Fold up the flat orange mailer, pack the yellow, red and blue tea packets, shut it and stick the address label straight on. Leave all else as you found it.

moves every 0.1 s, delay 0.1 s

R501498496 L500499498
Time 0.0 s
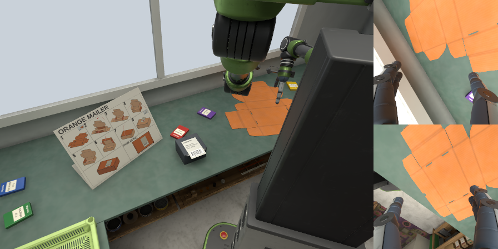C543 R619668492500600500529500596126t500425646i512574647m488574647e631585427 L578668528514588546475548416126t500575645i512426647m488426647e550615434

B501498502
B504492508
L501499499 B509484517
B514476525
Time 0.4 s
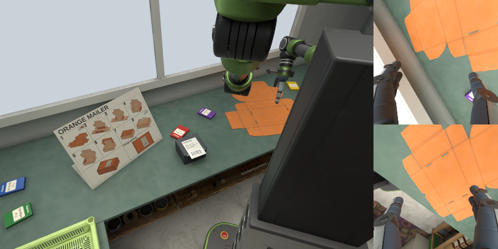C543 R619668493500600500527500596126t500425646i512574647m488574647e632584428 L577668529513588546476548415126t500575645i512426647m488426647e551615434

B518469532
B522463539
B526457546
B529452551
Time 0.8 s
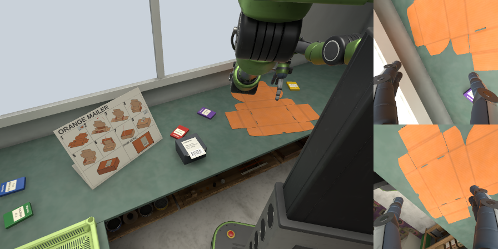C543 R619668501500600500517500599126t500425646i512574647m488574647e637584436 L574668532508588547485548413126t500575645i512426647m488426647e557615435

B532449556
B534446559
B536443562
B537441564
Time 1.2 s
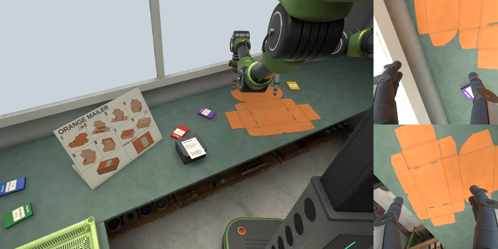C543 R616668513500600500500500600126t500425646i512574647m488574647e645584452 L566668536500588548500548412126t500575645i512426647m488426647e565615438

B537441564
B536442563
B535443561
B533446558
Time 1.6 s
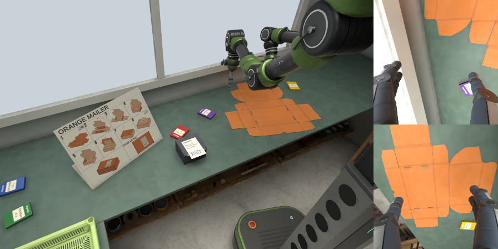C543 R611668527500600500480500598126t500425646i512574647m488574647e651584472 L558668539491588547517548414126t500575645i512426647m488426647e575615442

B531450554
B528455549
B524460543
B520466537
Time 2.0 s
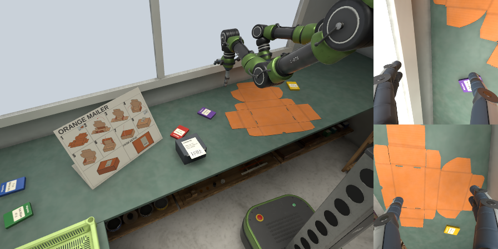C543 R604668537500600500465500594126t500425646i512574647m488574647e652584489 L550668540483588545531548418126t500575645i512426647m488426647e583615448

B516472530
B512479522
B507487513
B503495505
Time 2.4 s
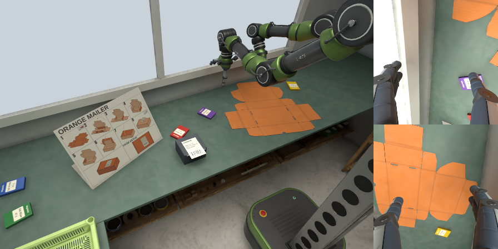C543 R600668541500600500457500590126t500425646i512574647m488574647e652584499 L546668540480588543537548420126t500575645i512426647m488426647e587615451

hold
hold
hold
hold
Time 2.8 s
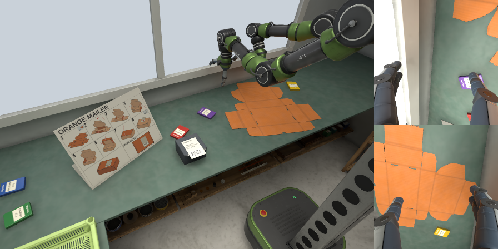C543 R600668541500600500457500590126t500425646i512574647m488574647e652584500 L545668540480588543538548421126t500575645i512426647m488426647e588615451

hold
hold
hold
hold
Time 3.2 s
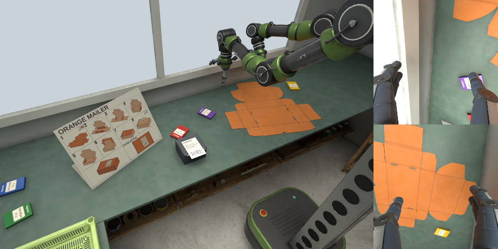C543 R600668541500600500457500590126t500425646i512574647m488574647e652584500 L545668540480588543538548421126t500575645i512426647m488426647e588615452

hold
R503500497e499499501 L501501499
R503506498e499504501 L501506499e499505503
R504514498e500513501 L501515500e499513503
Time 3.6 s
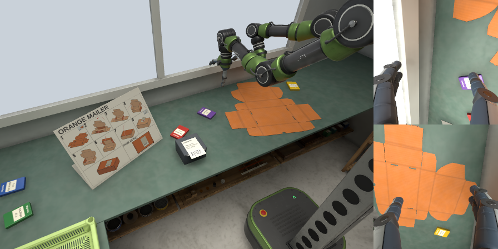C543 R600669541500600500457500590126t500425646i512574647m488574647e652584500 L545668540480588543538548421126t500575645i512426647m488426647e588615452

R503523498e498515503 L501524499e499520502
R503530498e497517503 L501531499e499525502
R502532498e498520503 L501533499e499527502
R503531497e499525502 L501532499e499527502
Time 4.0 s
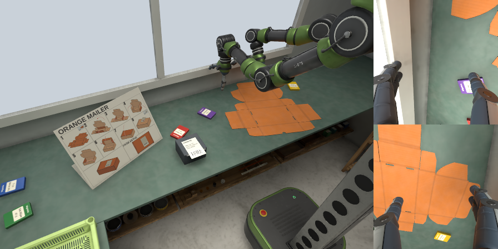C543 R600677541500600500457500590126t500425646i512574647m488574647e652589501 L545677540480588543538548421126t500575645i512426647m488426647e588621452

R503530497e500529501 L501530499e499527502
R503528498e501530500 L502529499e499527502
R503527498e501530500 L502528499e499527502
R503523498e502534499 L502524499e499527503
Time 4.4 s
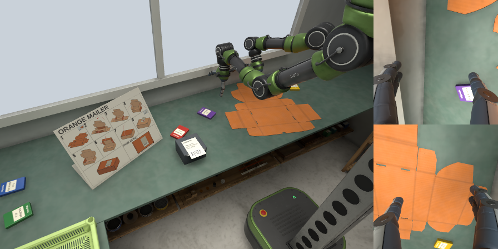C543 R600687541500600500457500590126t500425646i512574647m488574647e651598501 L545687540480588543538548421126t500575645i512426647m488426647e588631452

R503517498e503533498 L501517499e499521503
hold
R503502497
hold
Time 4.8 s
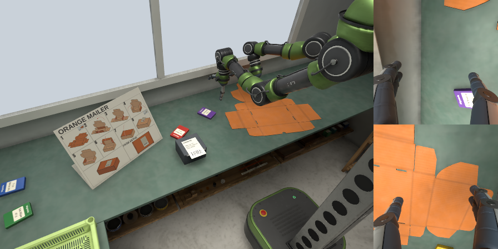C543 R600693541500600500457500590126t500425646i512574647m488574647e652608501 L545693540480588543538548421126t500575645i512426647m488426647e588640452

hold
hold
hold
R508504506499510505500t500502500i500498500m500498500 L507512491508492499500t500497500i500503500m500503500
R514508514497519510500t500511500i500489500m500489500 L515523482516483498500t500489500i500511500m500511500
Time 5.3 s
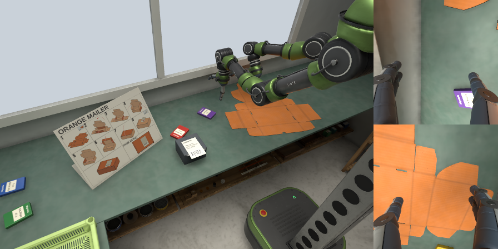C543 R600693541500600500457500590126t500425646i512574647m488574647e652608501 L545693540480588543538548421126t500575645i512426647m488426647e588640452

R520512521496527513500t500512500i500488500m500488500 L531530468521476495500t500488500i500512500m500512500
R522511524496529515500t500511499i500489499m500489499 L547525461522474493500t500489500i500511500m500511500
R522511526496530515500t500510499i500490499m500490499 L561518456520474489500t500497500i500502500m500502500
R522510527496530516500t500511500i500489500m500489500 L568511455517475486500t500486502i500511502m500511502
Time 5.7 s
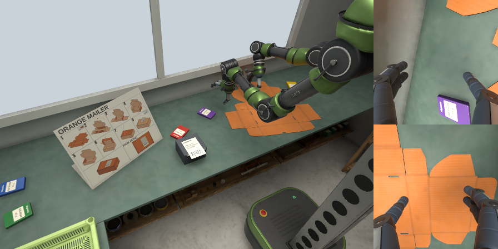C543 R604697547488599498481500598107t500437646i512561647m488561647e663621502 L553701533472579554555559442107t500563646i512439647m488439647e596653434

R522509528496530516500t500512500i500488500m500488500 L572505456515476484500t500498500i500501500m500501500
R523507529496530516500t500513500i500487500m500487500 L574501458512478482500t500486501i500511501m500511501
R524504529496530515500t500501500i500499500m500499500 L576499460510479481500t500504499i500498499m500498499
R524502529496531515500t500510500i500493500m500493500 L576498461508480480500t500493500i500505500m500505500
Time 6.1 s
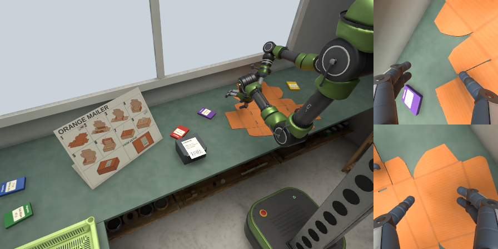C543 R610700557471596500515505599079t500451645i512547647m488547647e675631502 L576703519468574559577556471093t500555647i512444648m488444648e609663410

R525500528496531515500t500504500i500496500m500496500 L577498462507481479500t500507499i500496499m500496499
R525498528496531515500t500505500 L577499463505482478500t500505499
R526497528496530515500t500509499i500492500m500492500 L577502466504484478500
R526497528496530516500t500520496i500485498m500485498 L576507469502484478500
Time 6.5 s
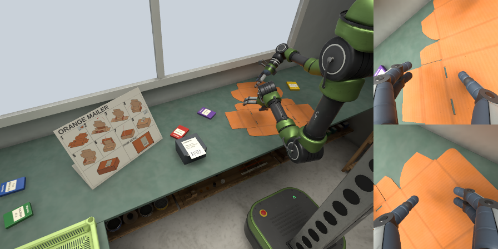C543 R618700567457590508546515588068t500457646i512542647m488542647e687639500 L601703507472576559592538495095t500556646i512445647m488445647e616664390

R527498527497530516500t500499500i500501500m500501500 L570521478501485477500
R527499527497530515500i500505500m500505500 L560533487500486478500
R527501527496530515500 L540535494500491484500
R527502527496531515500 L520528498500495491500
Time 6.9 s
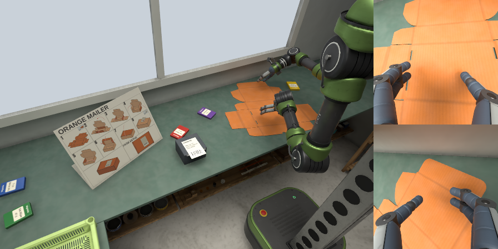C543 R626699576447582521569528567058t500463645i512538646m488538646e696645496 L625708499481581556598514513098t500559646i512443647m488443647e614663379

R527503526496531515500 L507521499
R527504526496531515500 L502517500
R526505526497530515500 L500515498
R525507525497529514500
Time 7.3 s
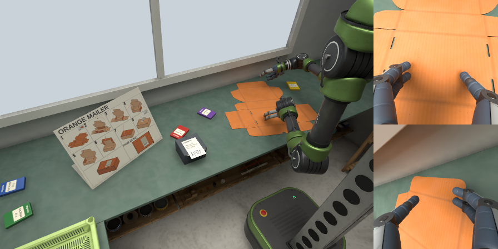C543 R635700587443573538582546534065t500458645i512541646m488541646e703651489 L630714499486581556598505517097t500557646i512443647m488442646e614663379

R518507519498521510500
Lt500503500
Lt500504500
hold
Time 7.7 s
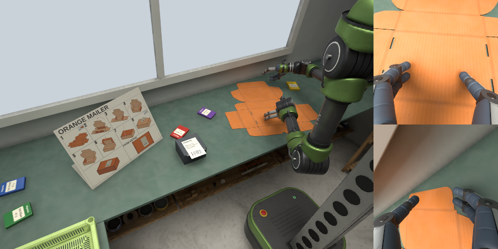C543 R641702593445568548582555515065t500458645i512541646m488541646e704652487 L630715499486581557598505517097t500556646i512443647m488442646e614663379

R500499500 Lt500505500
hold
R499505499 L499515499t500505499m500501501
R496514496 L499517499t500506499
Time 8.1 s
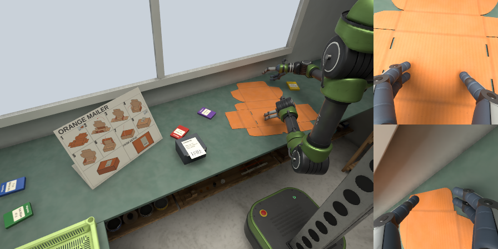C543 R641702593445568549582556514065t500458645i512541646m488541646e704652487 L630715499486581557598505517097t500557646i512443647m488442646e614663379

R494519495 Lm500502501
R495517497 Lt500507500
R497512499
R499509500
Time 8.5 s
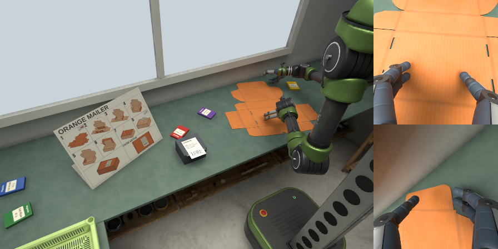C543 R640707591445568549582556514065t500458645i512541646m488541646e704652487 L630715499486581557598505517097t500557646i512443647m488442646e614663379

R500507500 Lt500507499m500502502
R500504501 Lt500508499
R498502501
R495501500
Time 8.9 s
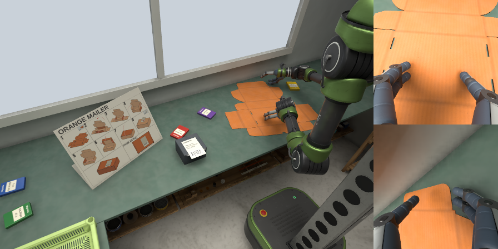C543 R640709591445568549582556515065t500458645i512541646m488541646e703651488 L630714499486581557598505517097t500557646i512443647m488442646e614663379

R493501499 Lt500509499
R491501499
R492501499
hold
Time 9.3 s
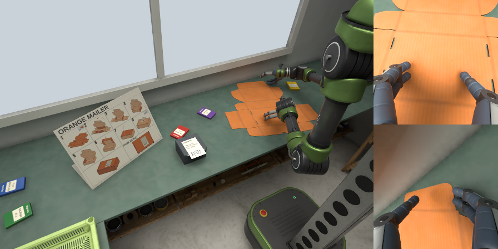C543 R637709591445568549582556515065t500458645i512541646m488541646e703651488 L630714499485581557598506517098t500558646i512443647m488443647e614663379

L500518499t500509498
hold
Rm500497500
hold
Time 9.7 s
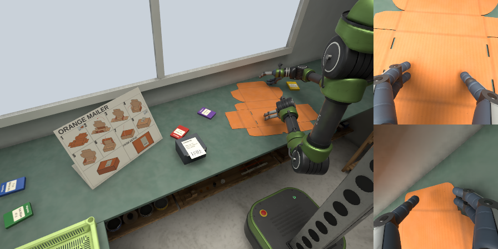C543 R637709591445568549582555515066t500458645i512541646m488543646e702651488 L630715499485581557598506518098t500558645i512443647m488442647e614663379

R499499501500501501500m500497501 Lt500509499
R500490500500501503500m500496501
R500479500500501504500 Lm500501501
R500471499500501506500m500494500
R500467497501501506500 Lt500509499
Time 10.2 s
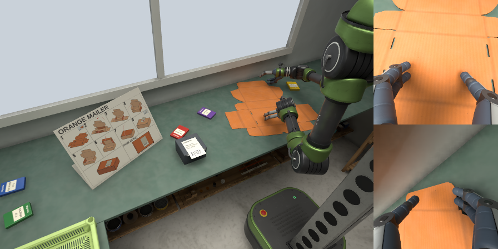C543 R637706591445567550581557514067t500458645i512541646m488544647e703652487 L630714499485581557598506518099t500558645i512443647m488443647e614663379

R500467495501501507500m500493499
R500466494501501507500m500492499
R500467492500501506500m500490499
R500467491500501506500
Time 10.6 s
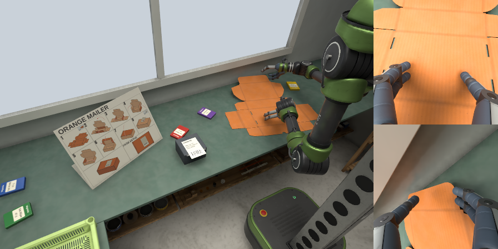C543 R637695589441563551577562513068t500458645i512541646m488546647e704655482 L630714499485581557598505518099t500558646i512443647m488442646e614663379

R501467489500501506500m500488499
R500467488500501506500m500487499
R500468486500501505500m500486499
R500469485501501505500m500485499
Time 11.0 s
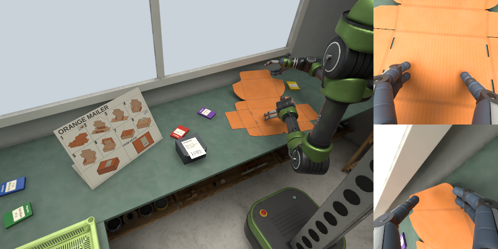C543 R638685586438559552574566513068t500458645i512541646m488546647e706657476 L630714499485581557598505518099t500558646i512443647m488442646e614663379

R500470484501501504500m500484499 Lt500510498m500502502
R501470482501502504500
R500471481m500483498
R500473481500501504500m500483498 Lt500509498
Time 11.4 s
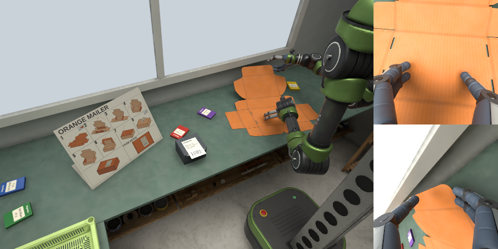C543 R639675581437556554572568512067t500458645i512541646m488545647e707660470 L630714499485581557598506518099t500559646i512443647m488442647e614663379

R499481486500500503500m500483498 Lm500503501
R499493494m500495500
R498508507500500500500m500508501
R496522517499499499500m500511501 Lt500506499
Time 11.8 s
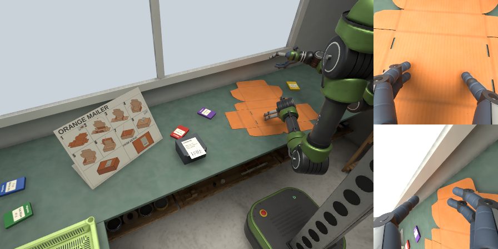C543 R639667576436555554570570512060t500458645i512541646m488529645e708661466 L630715499484581557598506519101t500561645i512443647m488443647e613663379

R494531522499499498500
R493536523499498497500
R493537521499498496500 Lt500505499
R492539519499499495500
